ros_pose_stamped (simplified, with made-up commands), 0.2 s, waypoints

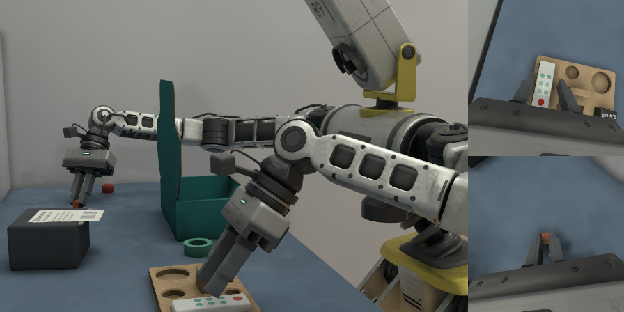R 608 -355 26, 33 47 -82, 82 -57 0, 13. L 476 272 55, 58 -5 -81, -8 -100 0, 44. Base. Camera 674 945 329, -32 -94 -16, -95 32 0
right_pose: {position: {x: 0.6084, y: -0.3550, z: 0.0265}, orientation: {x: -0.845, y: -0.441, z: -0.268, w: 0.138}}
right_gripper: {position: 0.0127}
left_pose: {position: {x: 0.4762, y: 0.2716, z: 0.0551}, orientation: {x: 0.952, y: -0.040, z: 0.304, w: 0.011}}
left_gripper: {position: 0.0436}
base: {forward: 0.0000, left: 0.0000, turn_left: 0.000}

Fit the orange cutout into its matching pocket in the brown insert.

right_pose: {position: {x: 0.6085, y: -0.3549, z: 0.0263}, orientation: {x: -0.845, y: -0.441, z: -0.268, w: 0.138}}
right_gripper: {position: 0.0000}
left_pose: {position: {x: 0.4796, y: 0.2714, z: 0.0808}, orientation: {x: 0.947, y: -0.054, z: 0.317, w: 0.018}}
base: {forward: -0.0001, left: 0.0000, turn_left: 0.000}
